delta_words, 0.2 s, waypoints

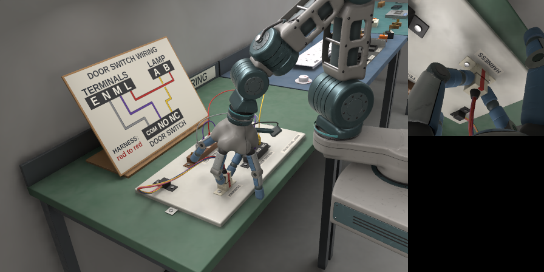R 11 548 817, -24 97 7, -57 -8 -82, 18, tips 0 -16 155, 98 0 156, 0 21 157, -97 0 155. Base. Camera 601, -4 47 88, 100 8 0

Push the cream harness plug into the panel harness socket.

R left 1 down 9 tipright 1 close 15t500532477i501500499m500451459r500500500 B500500500
